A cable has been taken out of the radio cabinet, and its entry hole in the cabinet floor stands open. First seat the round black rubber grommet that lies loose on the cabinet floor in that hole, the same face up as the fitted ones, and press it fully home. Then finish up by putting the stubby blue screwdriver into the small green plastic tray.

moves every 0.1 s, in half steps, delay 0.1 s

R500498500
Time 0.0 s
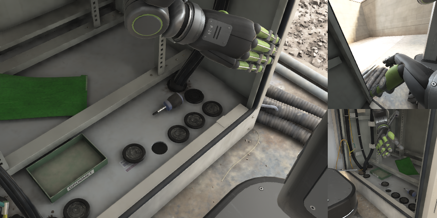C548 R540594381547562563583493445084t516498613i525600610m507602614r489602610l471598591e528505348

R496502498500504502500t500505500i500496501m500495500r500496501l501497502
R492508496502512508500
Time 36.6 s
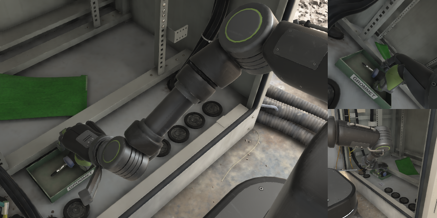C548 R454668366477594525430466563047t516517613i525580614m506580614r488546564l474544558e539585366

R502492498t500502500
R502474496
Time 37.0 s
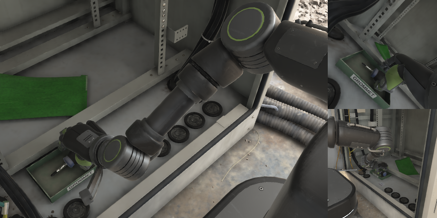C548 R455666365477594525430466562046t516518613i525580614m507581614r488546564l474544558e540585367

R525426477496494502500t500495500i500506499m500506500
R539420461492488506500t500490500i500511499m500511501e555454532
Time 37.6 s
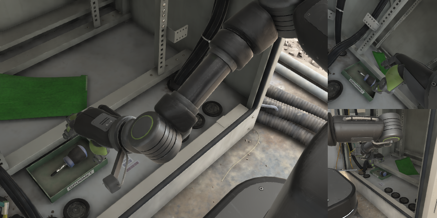C548 R466644355470594516425466557063t516510613i525588613m507591615r488546564l474544558e554571374

R521474479496492502500
R508490490
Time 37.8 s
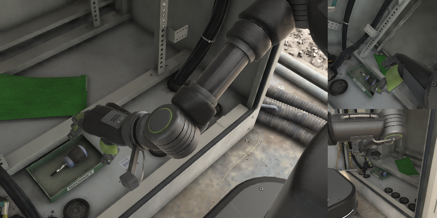C548 R470638351468594512423467555065t516509613i525589613m507591615r488546564l474544558e559568376

R502496498
hold
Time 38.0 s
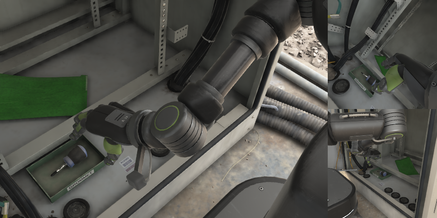C548 R471637350467594511423467554065t516509613i525589613m507591615r488546564l474544558e560567376

hold
hold
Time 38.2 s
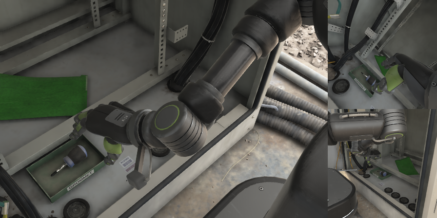C548 R471637350467594511422467554065t516509613i525589613m507591615r488546564l474544558e560567376

hold
hold
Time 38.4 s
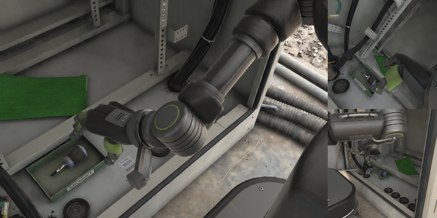C548 R471637350467594511422467554065t516509613i525589613m507591615r488546564l474544558e560567376

hold
hold
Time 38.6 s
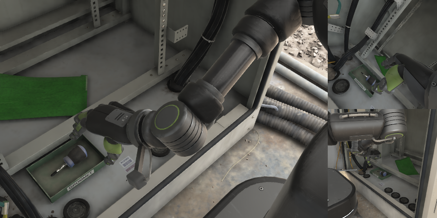C548 R471637350467594511422467554065t516509613i525589613m507591615r488546564l474544558e560567376

hold
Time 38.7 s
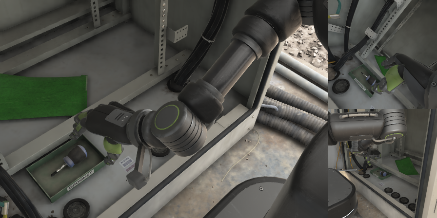C548 R471637350467594511422467554065t516509613i525589613m507591615r488546564l474544558e560567376

hold
hold
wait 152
done
